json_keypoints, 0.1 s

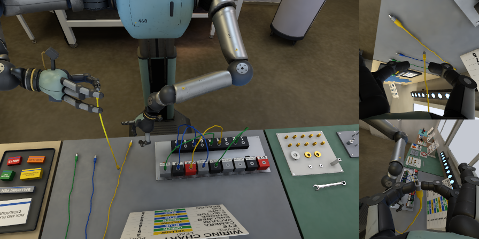R 534 -174 574, 0 97 -25, 94 9 34, 6, tips 0 -15 128, 23 79 145, 0 9 130, -23 77 145. L 467 -118 147, 25 -43 -86, 86 50 0, 32, tips 0 26 129, 23 -102 129, 0 -24 130, -23 -103 129. Base. Camera 974 -15 1049, -56 10 -83, 10 99 5
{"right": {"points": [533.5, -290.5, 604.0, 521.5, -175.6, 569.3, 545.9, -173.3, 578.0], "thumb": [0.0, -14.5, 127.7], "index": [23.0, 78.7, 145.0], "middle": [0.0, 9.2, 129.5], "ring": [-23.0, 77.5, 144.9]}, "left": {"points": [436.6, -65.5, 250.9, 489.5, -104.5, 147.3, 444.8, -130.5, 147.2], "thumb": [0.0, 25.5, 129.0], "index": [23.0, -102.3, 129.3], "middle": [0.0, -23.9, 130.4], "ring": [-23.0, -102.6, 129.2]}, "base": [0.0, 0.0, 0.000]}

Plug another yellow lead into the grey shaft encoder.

{"right": {"points": [525.8, -288.0, 604.0, 516.5, -172.8, 570.3, 535.2, -171.1, 577.0], "thumb": [0.0, 0.4, 117.9], "index": [23.0, 78.4, 145.1], "middle": [0.0, -15.2, 111.7], "ring": [-23.0, 77.2, 145.0]}, "left": {"points": [436.6, -65.4, 250.9, 489.7, -104.4, 147.3, 444.8, -130.5, 147.2], "thumb": [0.0, 25.8, 129.0], "index": [23.0, -102.5, 129.1], "middle": [0.0, -24.0, 130.3], "ring": [-23.0, -102.7, 129.4]}, "base": [-0.1, 0.0, 0.000]}
